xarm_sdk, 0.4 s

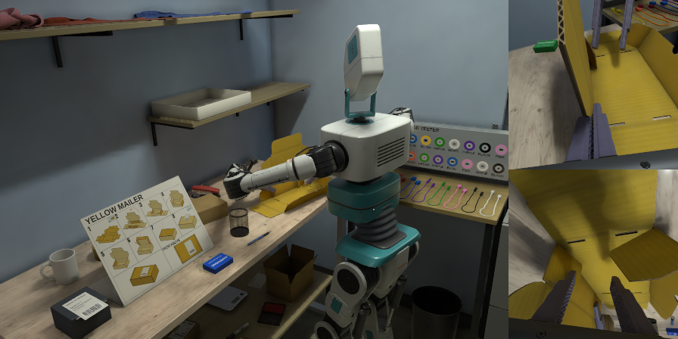R 468 -150 58, 28 61 -74, -91 41 0, 56. L 523 26 43, 0 -82 -57, -100 1 -1, 3. Base. Camera -863 1316 850, 71 -61 -35, -66 -75 -5
right.set_servo_cartesian([467.6, -149.5, 58.3, -179.6, 42.3, -113.8])
right.set_gripper_position(374)
left.set_servo_cartesian([523.4, 26.2, 43.3, -178.9, -55.1, -91.4])
left.set_gripper_position(17)
base.move(0.0, 0.0, 0.0)

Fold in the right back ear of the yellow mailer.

right.set_servo_cartesian([425.9, -187.7, 113.6, -179.8, 29.7, -98.5])
left.set_servo_cartesian([522.3, 26.0, 41.3, -178.6, -55.0, -92.0])
left.set_gripper_position(0)
